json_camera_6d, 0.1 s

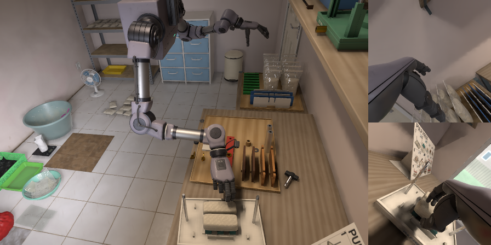R 162 263 903, 9 92 38, 9 37 -93, 41, tips 15 19 124, 23 75 126, 5 75 126, -11 40 66, -27 38 60. L 437 -491 1448, 49 74 46, -84 28 46, 96, tips 15 12 123, 26 -105 124, 5 -106 125, -16 -106 122, -40 -102 103. Base. Camera 872, -8 -79 -61
{"right": {"position": [0.162, 0.263, 0.903], "rotation": [0.992, -0.118, 0.048, 0.088, 0.368, -0.926], "gripper": 0.041, "thumb": [0.015, 0.019, 0.124], "index": [0.023, 0.075, 0.126], "middle": [0.005, 0.075, 0.126], "ring": [-0.011, 0.040, 0.066], "little": [-0.027, 0.038, 0.060]}, "left": {"position": [0.437, -0.491, 1.448], "rotation": [-0.216, 0.610, -0.763, -0.844, 0.276, 0.459], "gripper": 0.096, "thumb": [0.015, 0.012, 0.123], "index": [0.026, -0.105, 0.124], "middle": [0.005, -0.106, 0.125], "ring": [-0.016, -0.106, 0.122], "little": [-0.040, -0.102, 0.103]}, "base": [0.000, 0.000, 0.000]}

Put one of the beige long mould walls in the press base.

{"right": {"position": [0.204, 0.231, 0.917], "rotation": [0.935, -0.255, 0.245, 0.328, 0.366, -0.871], "gripper": 0.024, "thumb": [0.015, 0.028, 0.124], "index": [0.022, 0.066, 0.126], "middle": [0.005, 0.067, 0.126], "ring": [-0.012, 0.040, 0.065], "little": [-0.027, 0.038, 0.060]}, "left": {"position": [0.437, -0.491, 1.448], "rotation": [-0.216, 0.609, -0.763, -0.844, 0.276, 0.459], "gripper": 0.096, "thumb": [0.015, 0.012, 0.123], "index": [0.026, -0.105, 0.124], "middle": [0.005, -0.106, 0.125], "ring": [-0.016, -0.106, 0.122], "little": [-0.040, -0.102, 0.103]}, "base": [0.000, 0.000, 0.000]}
